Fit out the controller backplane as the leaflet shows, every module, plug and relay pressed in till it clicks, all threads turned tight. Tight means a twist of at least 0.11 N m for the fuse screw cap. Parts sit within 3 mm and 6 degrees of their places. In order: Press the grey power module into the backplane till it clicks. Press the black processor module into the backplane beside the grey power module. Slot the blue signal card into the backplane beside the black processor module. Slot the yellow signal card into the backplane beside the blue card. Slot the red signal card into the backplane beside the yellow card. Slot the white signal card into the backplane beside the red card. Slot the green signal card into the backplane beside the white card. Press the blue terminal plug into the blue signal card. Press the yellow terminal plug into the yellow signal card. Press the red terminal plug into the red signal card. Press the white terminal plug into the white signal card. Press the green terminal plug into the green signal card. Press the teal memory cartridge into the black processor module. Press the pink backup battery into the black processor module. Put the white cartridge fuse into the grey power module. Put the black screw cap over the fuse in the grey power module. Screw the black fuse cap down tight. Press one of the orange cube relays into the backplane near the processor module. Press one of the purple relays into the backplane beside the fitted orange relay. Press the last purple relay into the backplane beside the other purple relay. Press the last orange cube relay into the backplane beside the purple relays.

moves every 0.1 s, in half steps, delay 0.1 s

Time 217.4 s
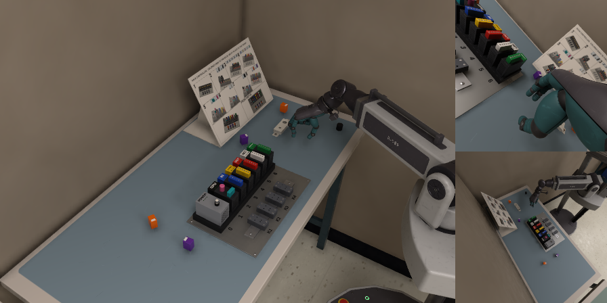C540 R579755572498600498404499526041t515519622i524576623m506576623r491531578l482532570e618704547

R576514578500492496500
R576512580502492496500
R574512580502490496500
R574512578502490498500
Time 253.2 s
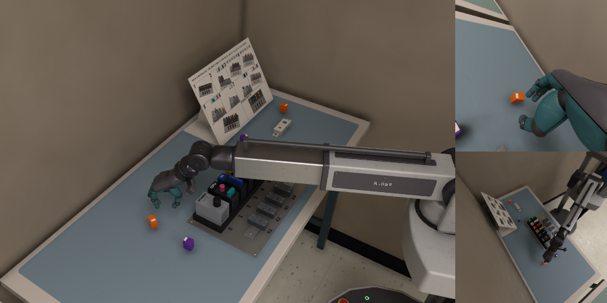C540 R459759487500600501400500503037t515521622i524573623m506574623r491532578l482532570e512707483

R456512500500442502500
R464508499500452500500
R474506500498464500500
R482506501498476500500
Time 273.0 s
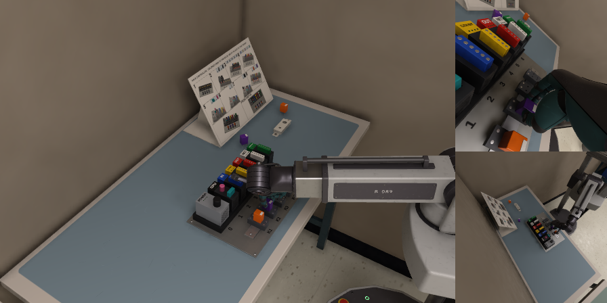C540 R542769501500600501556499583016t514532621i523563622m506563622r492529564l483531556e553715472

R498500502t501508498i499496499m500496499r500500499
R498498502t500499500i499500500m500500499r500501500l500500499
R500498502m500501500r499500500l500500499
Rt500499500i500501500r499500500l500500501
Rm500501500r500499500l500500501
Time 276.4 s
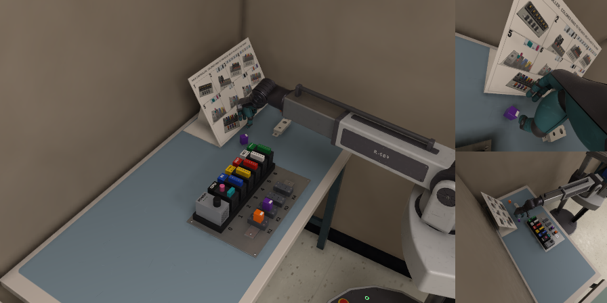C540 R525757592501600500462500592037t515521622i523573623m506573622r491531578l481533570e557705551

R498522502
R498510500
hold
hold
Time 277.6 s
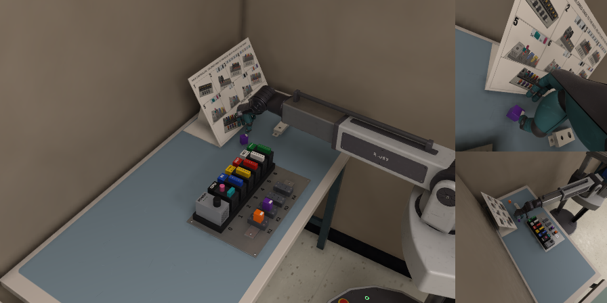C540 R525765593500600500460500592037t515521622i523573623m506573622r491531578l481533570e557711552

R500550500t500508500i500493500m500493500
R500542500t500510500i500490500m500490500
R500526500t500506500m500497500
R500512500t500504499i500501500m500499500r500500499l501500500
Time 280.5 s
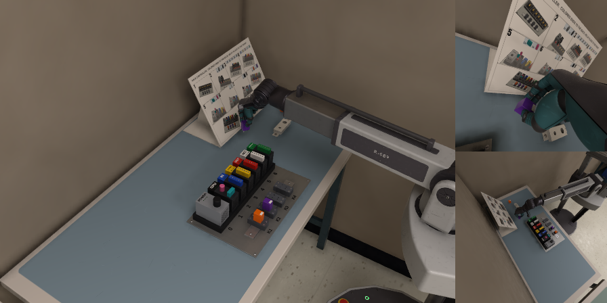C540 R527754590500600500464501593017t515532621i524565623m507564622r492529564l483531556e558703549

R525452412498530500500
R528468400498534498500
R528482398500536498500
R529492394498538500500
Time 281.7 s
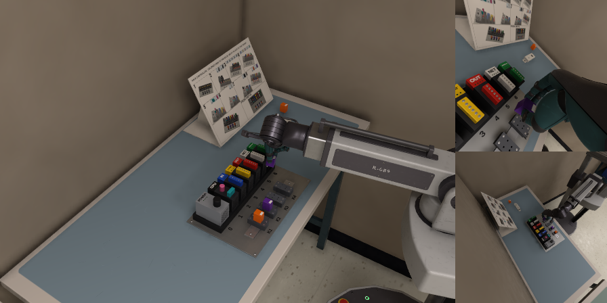C540 R546747526498600500539500592017t515532621i524565623m507564622r492529564l483531556e563697491

R512552449496520500500
R509554465496512498500
R506548480498508498500
R501540490
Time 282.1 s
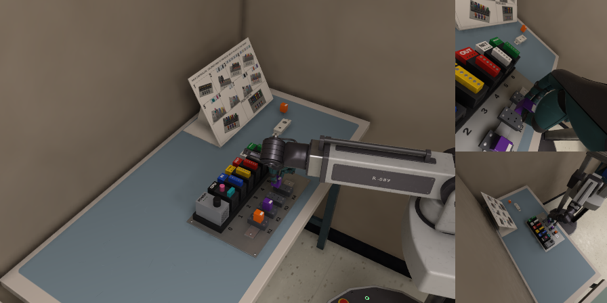C540 R550758514499600500552501585017t515532621i524565623m507564622r492529564l483531556e563705482

R500530496498502500500
R500518500
hold
R498502502
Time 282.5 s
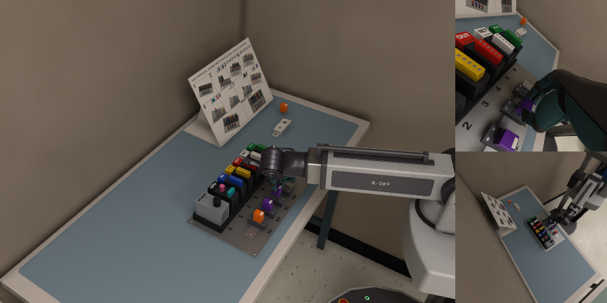C540 R550764513499600500554501584017t515532621i524565623m507564622r492529564l483531556e563711481

hold
hold
R498506502500500498500
R498510502500500496500
R498510502
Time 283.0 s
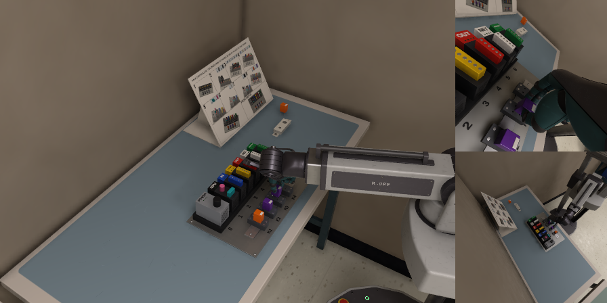C540 R550765513499600500554501584017t515532621i524565623m507564622r492529564l483531556e562711481

R498508502
R498508502
R500510502
R500510502
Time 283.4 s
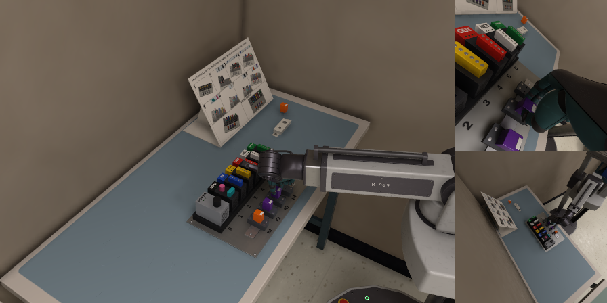C540 R550767513500600500554500584017t515532621i524565623m507565622r492529564l483531556e562713481

R498510502
hold
hold
R500508502t502515495i499492498m499491497r500500499l501500501
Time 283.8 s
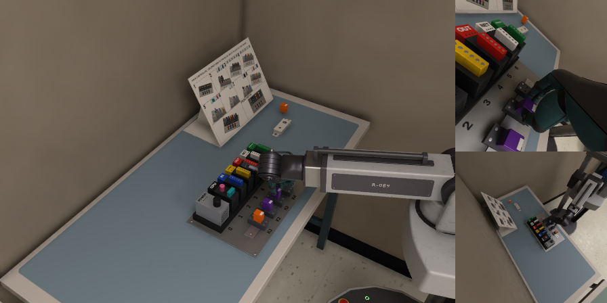C540 R550768513500600500554500584017t515532621i524565623m507564622r492529564l483531556e562714481

R500510502498502500500t503524490i498488497m499486495l501500502
R498514502t504525489i498487496m499485494
R498516502t504526489l500500501
R498518500
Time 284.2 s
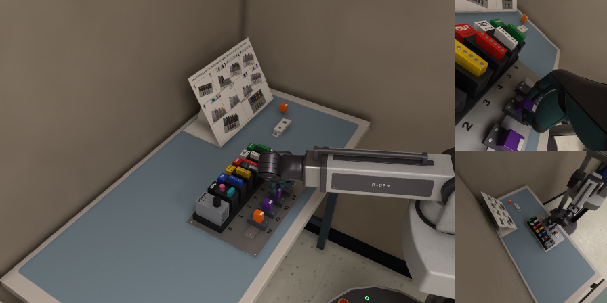C540 R550768513500600500555500584016t515533621i524564622m507564622r492529564l483531556e561714482

R498520500
R498516502
Rt503526488m499486495
R498510502
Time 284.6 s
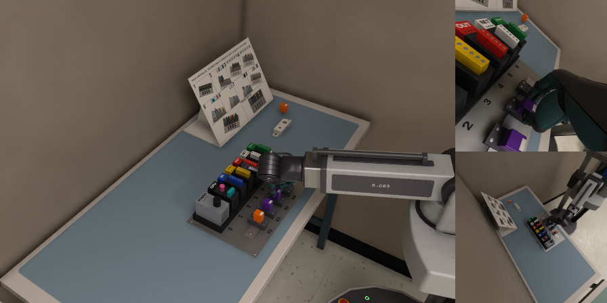C540 R550769513500600500555500584016t515533621i524564622m507564622r492529564l483530557e561715482

R498504502t502520492i498491498m499490496
R500502502t501507498i499497500m499496499r500500499
R500498502t500499500i501500500m500500499r500500501
Ri501500500r499500500
Rt500499500i500501500m500501500r500500499
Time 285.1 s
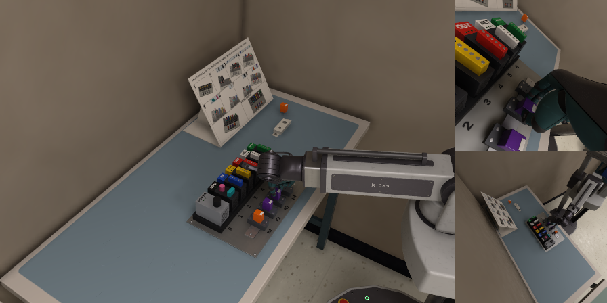C540 R550769513500600500555500584018t515531621i524565623m506565622r492529564l483530557e561714482

Rm500501500r500500499
Rt500498500i500503500m500503500
Rt500492500i500507500m500506500r500500503l500500503
Rt500491500i500508500m500506500r499501506l500500505
Rt500494500l500501510
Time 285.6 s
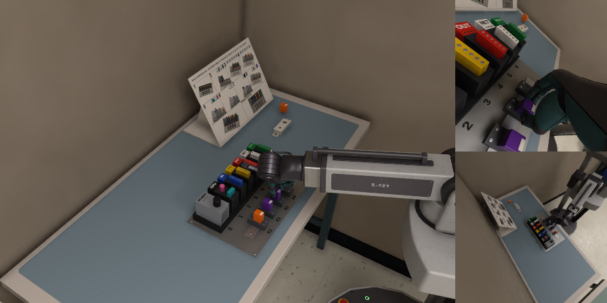C540 R550769513500600499555500584029t515526622i524570623m507570622r492529566l483530558e562714482

Ri500502500m500503500l500501506
R498496502r500501503
R498484502r500501503l500501502
R501468512r500501503l500501503
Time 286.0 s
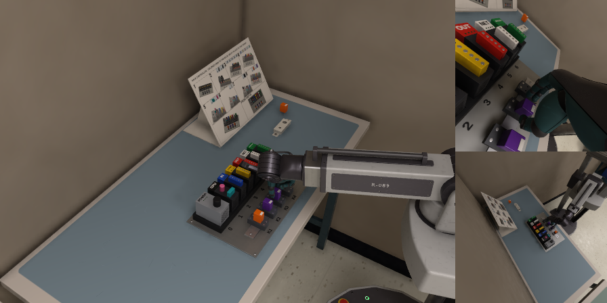C540 R550768513500600499555500584037t515522621i524574623m507574622r492530572l482531565e562714482

R506452531r499501503
R508446555500502500500r499501503l500501502
R512456581r500500502l500501502
R514472599r500500502l500501502
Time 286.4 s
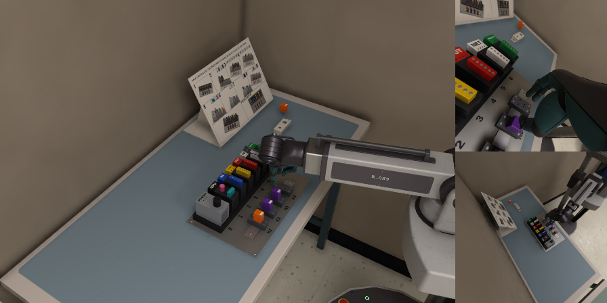C540 R551757522500600499555501583037t515522621i524574623m507574622r491532576l482532567e562706487

R515486610502502500500
R515498612l500500503
R515504612502502498500
R517508612502504498500l500500501
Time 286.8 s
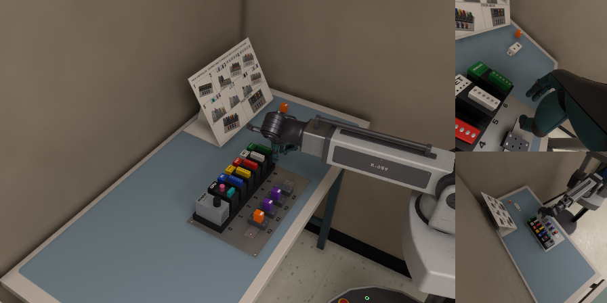C540 R555755545500600499556501583037t515522621i524574623m507574622r491532578l482533570e564703506

R517508612l501500501
R515508612502502500500
R515510612
R517510614504502500500
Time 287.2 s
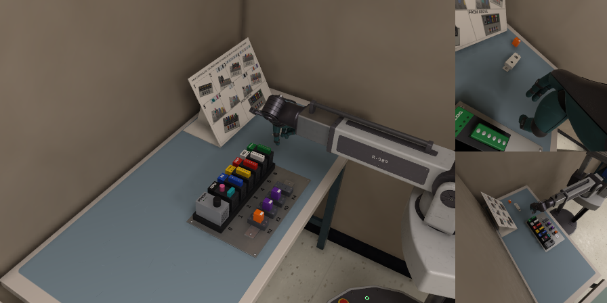C540 R558756570501600498558501581037t515522621i524574623m507574622r491532578l482532571e565704527

R517510612
R515510612502502500500
R515510612502502500500
R515508610502502500500
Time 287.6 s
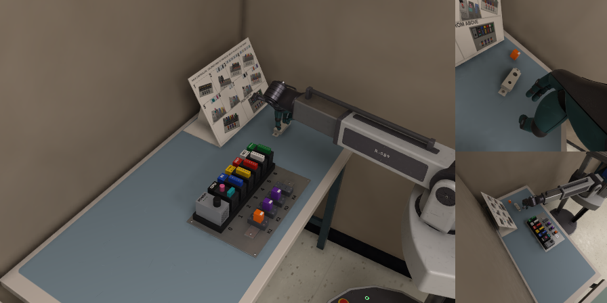C540 R562758594500600499559501581037t515522621i524574623m507574622r491532579l482532571e566706549

R515508612502504500500
R513508611
R513510609
R515510608502502500500
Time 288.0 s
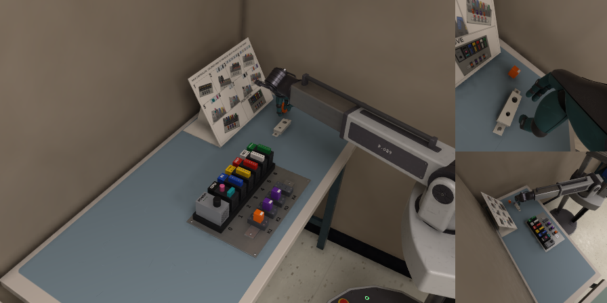C540 R566760619500600499561501579037t515522621i524574623m507574622r491532579l482532571e567707572

R516508606
R512508597502502500500
R508506579
R507504563502502498500
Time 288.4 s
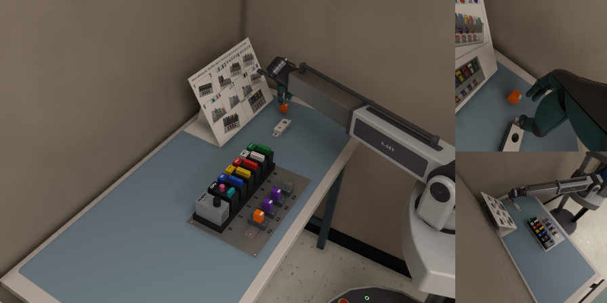C540 R570762641500600499562501579037t515522621i524574623m507574622r491532579l482532571e568709594

R505504541
R502502524502500500500
R499500510
hold
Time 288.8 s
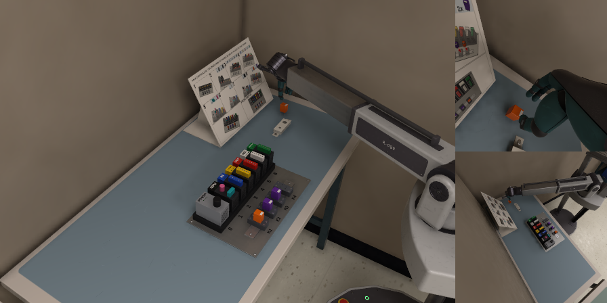C540 R571762649501600499562500578037t515522621i524574623m507574622r491532579l482532571e568710603

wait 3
R498500498
hold
hold
R498516498500498500500
R498534498500496500500t500501500
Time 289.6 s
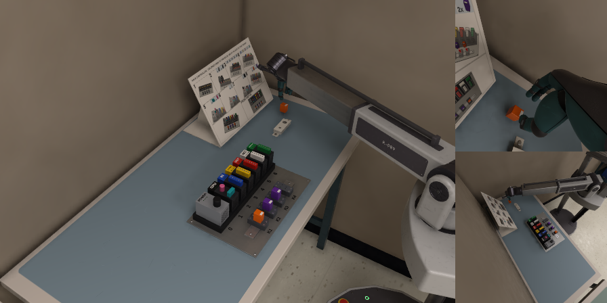C540 R571762649501600500562500578037t515522621i524574623m507574622r491532579l482532571e568710603

R500546498t500504500i500496500m500496500
R500550498t500508500i500493500m500493500
R498540500t500510500i500490500m500490500
R498526500t500501500i500498500m500501500
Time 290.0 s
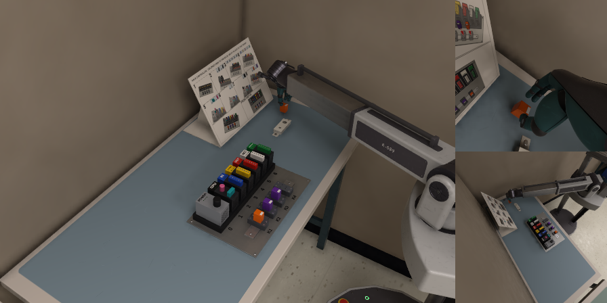C540 R571772648501600500561500579030t515525622i524570623m507570622r491532579l482532571e569718603

Rt501505499i499498500m499498500r500499497l501500499
R498502498t500498500r500500499l501500500
Rt500498500i500501500l500500501
Rt500497501i501501500m500496501l500500501
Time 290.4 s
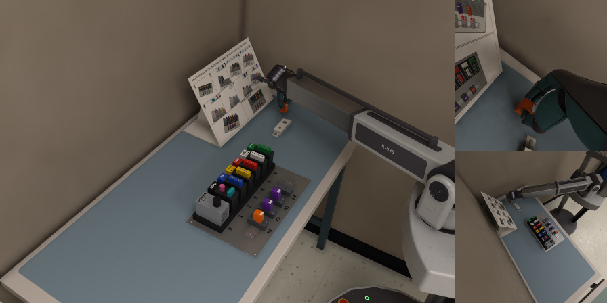C540 R571775648501600500561500579021t515530621i523566623m506567622r491531578l482532570e569721603

hold
Rt500501500m500501500
Rt501508498i499496499m500498498r500499498l501500499
Rt501514496i499492498m500495497r500499496l502499497
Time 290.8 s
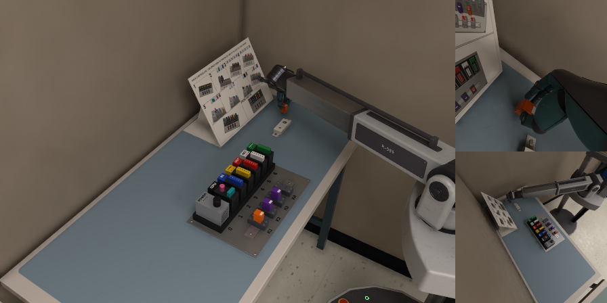C540 R571775648501600500561500579023t515527622i524567623m506564623r491532578l482532570e569721603

R498496500t501515495i499491498m500493497l502499496
R498490500t501513496i499493499m500493498r500499496l502499496
R500482500r500499496l502499496
R500474498r500499496l501499496
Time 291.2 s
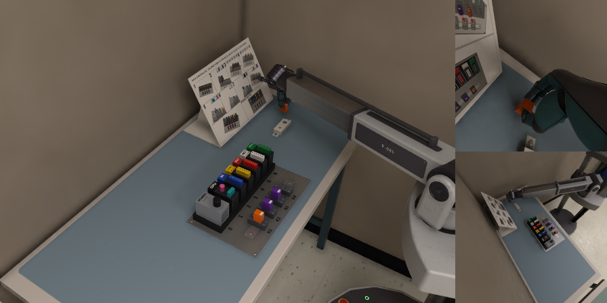C540 R571774648501600500561500579017t515531621i524564622m506564622r491531575l483531566e569720603

R498466498r500499496l501499496
R498462500r500499496l501500497
R498466500r500499496l501500497
R498474500r500499496
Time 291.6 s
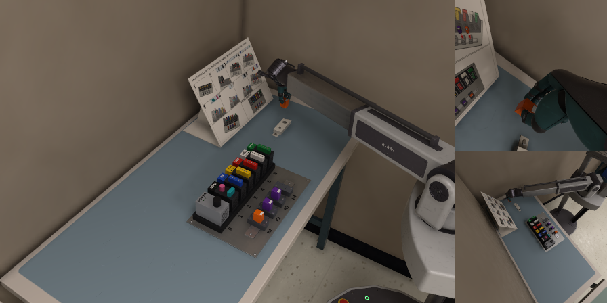C540 R571767648501600500561500579017t515531621i523564623m506563622r492529571l484530561e569714603

R498484498
Rr500500496l500501499
hold
hold
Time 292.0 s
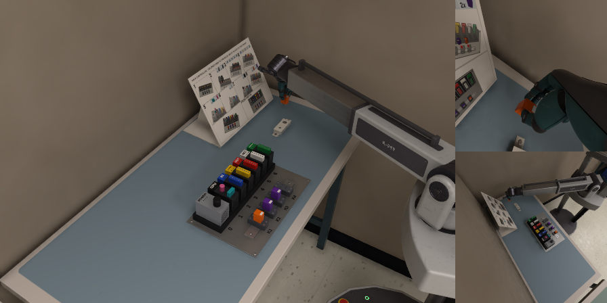C540 R571764648501600500561500579017t515531621i523564623m506563622r492529567l483530558e569711602

Rr500500496l500501499 B496501500
B489505500
B484507500
B487505500
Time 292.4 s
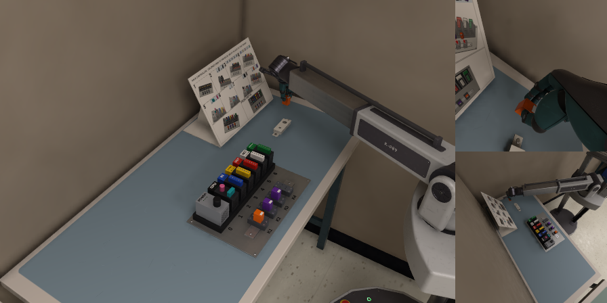C540 R573764647501600499561500579017t515531621i523564623m506563622r492529564l483531556e571711601

hold
hold
R494504504
hold
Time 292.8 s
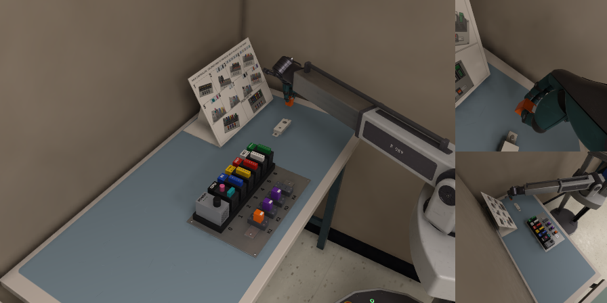C540 R575764645501600500561500579017t515531621i523564623m506563622r492529564l483531556e574711599

hold
hold
hold
R497500486
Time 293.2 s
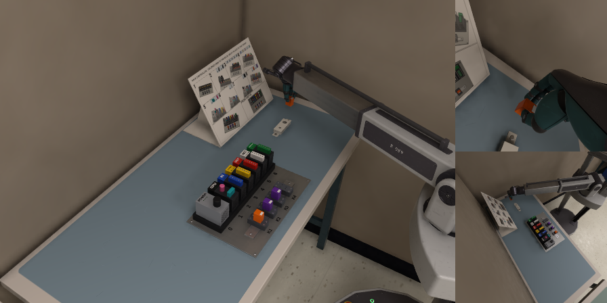C540 R576764645501600500561500579017t515531621i523564623m506563622r492529564l483531556e574711599

R494498469
R490496447500498500500
R488496425
R485498407500498500500
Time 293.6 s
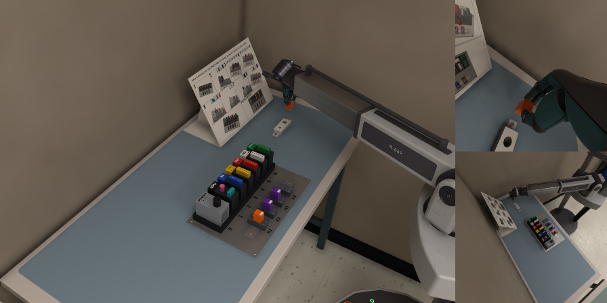C540 R574763636500600500560500580017t515531621i523564623m506564622r492529564l483531556e573711593

R482498394500496500500
R483496390
R481496388498498502500
R481496390498496502500
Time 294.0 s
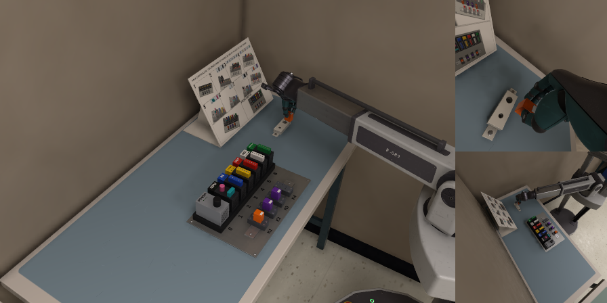C540 R571763613500600501559500581017t515531621i523564623m506563622r492529564l483531556e573710571

R483496390
R483496388498496500500
R481496388
R481498390498498500500
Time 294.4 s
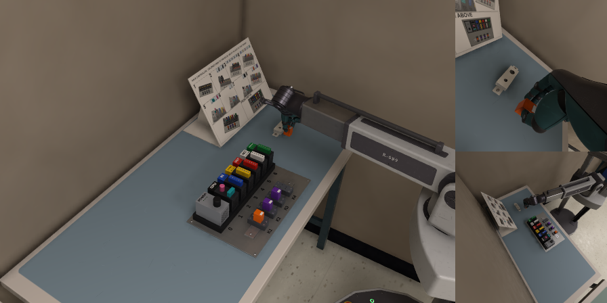C540 R567762588499600500556500583017t515531621i523564623m506563622r492529564l483531556e573709548

R483498392498496500500
R483496390
R481496390498498500500
R481496390498496502500
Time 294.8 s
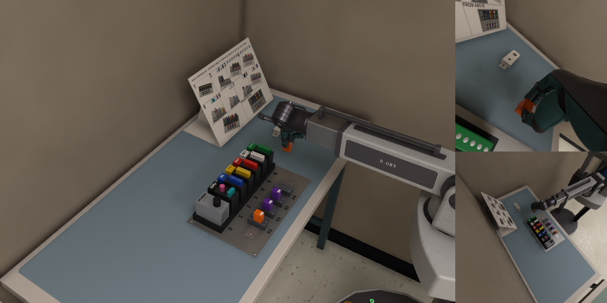C540 R564761564499600501555500584017t515531621i523564623m506563622r492529564l483531556e572709526

R481498392
R482498400498498500500
R483498408498498500500
R486500421498496500500
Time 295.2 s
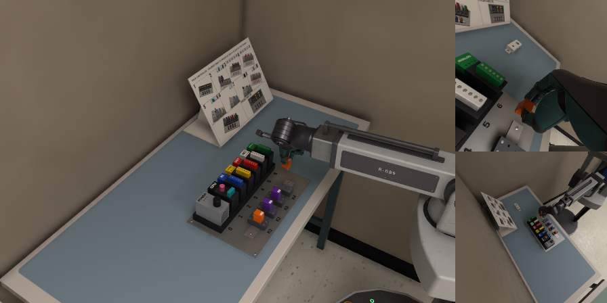C540 R560760541498600501553500585017t515531621i523564623m506563622r492529564l483531556e572708505

R487504435
R490512449
R493518465
R493518481
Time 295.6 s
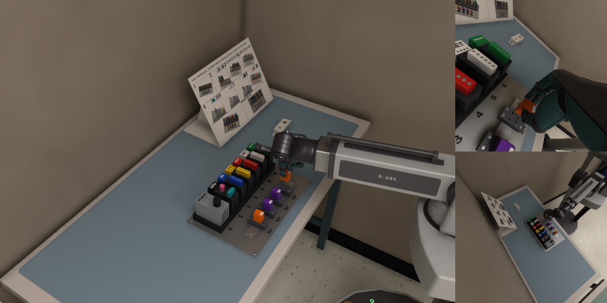C540 R559762527498600501552500586017t515531621i523564623m506563622r492529564l483531556e571709493

R494516494
R498510500
hold
hold
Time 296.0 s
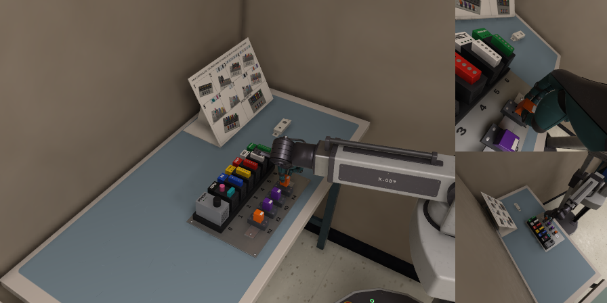C540 R558765526498600500551501586017t515531621i523564623m506564622r492529564l483531556e571711490

hold
hold
hold
R500500504
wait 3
